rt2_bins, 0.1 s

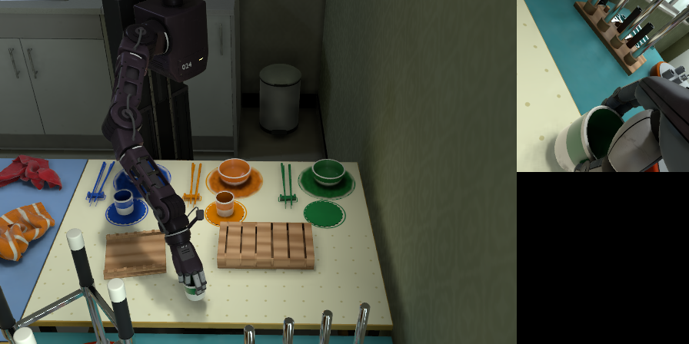R 582 -472 87, 0 0 -100, 94 -35 0, 49, tips 13 8 105, 20 69 106, 5 70 105, -8 34 50, -18 33 46. Base. Camera 1325 -1107 1177, -51 61 -61, 76 65 1

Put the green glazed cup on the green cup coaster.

0 129 131 129 128 128 130 147 128 128 128 128 128 128 128 128 128 128 128 128 128 128 128 128 128 128
